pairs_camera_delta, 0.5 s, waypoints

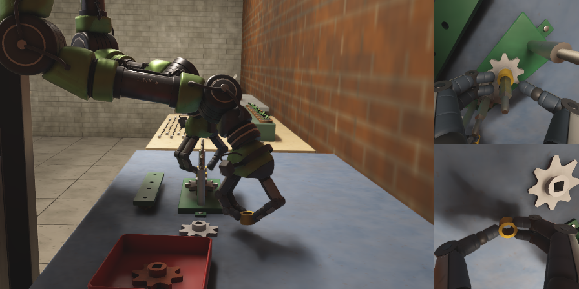R 59 143 831, -2 98 18, -84 -12 53, 18, tips 0 -18 128, 12 17 130, -12 18 130. L -36 66 1074, -2 98 18, 78 -10 61, 35, tips 0 26 129, 12 -26 130, -12 -26 130. Base. Camera 320, 2 -98 -18

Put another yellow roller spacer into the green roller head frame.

R: position x=-12 y=-107 z=+9 rotation rx=+0.2 ry=-9.3 rz=-1.8 grip=-15 thumb thumb_x=+0 thumb_y=+7 thumb_z=-3 index index_x=+0 index_y=-6 index_z=-3 middle middle_x=+0 middle_y=-8 middle_z=-4 | L: position x=+8 y=-79 z=+0 grip=+1 thumb thumb_x=+0 thumb_y=+1 thumb_z=+0 index index_x=+0 index_y=+0 index_z=+0 middle middle_x=+0 middle_y=+0 middle_z=+0 | base forward=+0 left=+0 turn_left=+0.0
